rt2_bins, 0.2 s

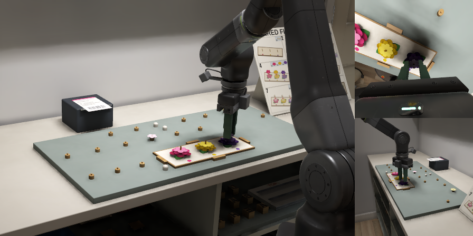R 348 -406 58, 0 0 -100, -14 -99 0, 25. Base. Camera 119 992 597, 25 -91 -34, -96 -28 5

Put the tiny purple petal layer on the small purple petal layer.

0 128 128 124 128 128 128 203 128 128 128
